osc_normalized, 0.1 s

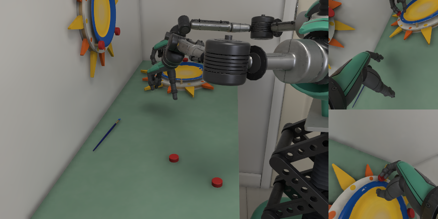R 725 -155 69, 3 0 -100, 100 -6 3, 39, tips 15 19 124, 23 73 125, 6 73 125, -10 40 66, -21 39 60. L 541 162 105, 0 0 -100, -91 41 0, 96, tips 15 12 123, 24 -106 124, 6 -106 125, -9 -40 66, -21 -39 60. Base. Camera 18 1131 603, 42 -78 -46, -89 -46 -3

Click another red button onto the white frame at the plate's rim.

[0.000, 0.000, 0.000, 0.000, 0.000, 0.000, 0.08, 0.000, 0.000, 0.000, 0.000, 0.000, 0.000, 0.000, 0.000, 0.000, 0.000, 0.000, 0.000, 0.000, 0.000, 0.000, 0.000, 0.000, 0.000, 0.000, 0.000, 0.000, -1.00, 0.000, 0.000, 0.000, 0.000, 0.000, 0.000, 0.000, 0.000, 0.000, 0.000, 0.000, 0.000, 0.000, 0.000, 0.000, 0.000, 0.000, 0.000]
